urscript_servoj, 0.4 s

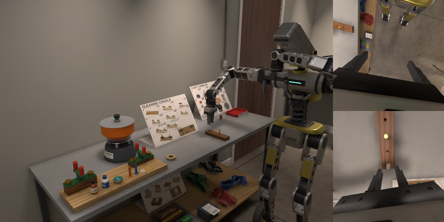R joints 92 101 -117 110 81 -68 92, 272 -488 95, 0 0 -100, 99 15 0, 35. L joints 116 8 -79 106 -61 96 -78, 276 -37 391, 0 0 -100, 0 100 0, 110. Torso joints 475. Base. Camera 1686 643 773, -63 -71 -31, -74 67 -3
servoj([1.6131, 1.7711, -2.0370, 1.9216, 1.4068, -1.1795, 1.6033]) # right
rq_move(175) # right
servoj([2.0210, 0.1474, -1.3848, 1.8500, -1.0706, 1.6700, -1.3686]) # left
rq_move(0) # left
set_torso([0.475])
set_base([0.000, 0.000, 0.0000])

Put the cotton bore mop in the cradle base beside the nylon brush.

servoj([1.5671, 1.7213, -2.0963, 1.8816, 1.3937, -1.0722, 1.6315]) # right
